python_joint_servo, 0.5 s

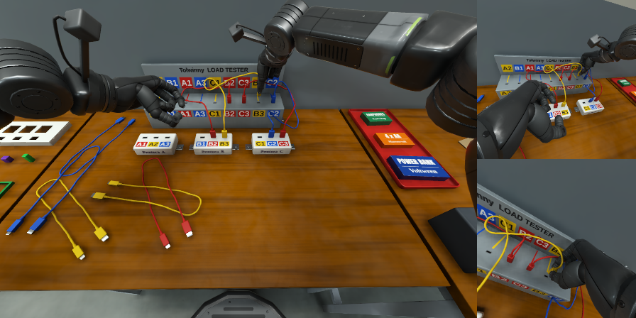R joints 126 13 -113 60 89 -55 58, 741 -67 140, 7 11 -99, 99 -8 6, 0, tips 14 37 124, 16 56 126, 7 45 63, -11 43 56, -22 42 51. L joints 123 62 -94 119 84 -45 84, 531 122 190, 4 -71 -71, -100 -5 0, 15, tips 17 -25 107, 17 -68 107, 7 -43 74, -10 -40 66, -21 -40 59. Torso joints 137. Base. Head 0 36. Camera 201 1 424, 65 0 -76, 0 -100 0
right.servo_j([2.201, 0.235, -1.980, 1.045, 1.545, -0.967, 1.009])
right.gripper.move(0.000)
right.move_thumb(0.014, 0.037, 0.124)
right.move_index(0.016, 0.056, 0.126)
right.move_middle(0.007, 0.045, 0.063)
right.move_ring(-0.011, 0.043, 0.056)
right.move_little(-0.022, 0.042, 0.051)
left.servo_j([2.155, 1.090, -1.643, 2.081, 1.465, -0.779, 1.461])
left.gripper.move(0.015)
left.move_thumb(0.017, -0.025, 0.107)
left.move_index(0.017, -0.068, 0.107)
left.move_middle(0.007, -0.043, 0.074)
left.move_ring(-0.010, -0.040, 0.066)
left.move_little(-0.021, -0.040, 0.059)
torso.move(0.137)
base.move(0.000, 0.000, 0.000)
head.move(0.000, 0.627)

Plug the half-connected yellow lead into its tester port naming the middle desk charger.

right.servo_j([2.197, 0.229, -2.002, 1.062, 1.513, -0.973, 1.089])
right.move_thumb(0.016, 0.050, 0.120)
right.move_index(0.018, 0.043, 0.121)
right.move_ring(-0.010, 0.043, 0.056)
right.move_little(-0.021, 0.041, 0.051)
left.servo_j([2.156, 1.088, -1.642, 2.080, 1.464, -0.781, 1.464])
left.gripper.move(0.016)
left.move_index(0.018, -0.068, 0.107)
head.move(-0.003, 0.627)
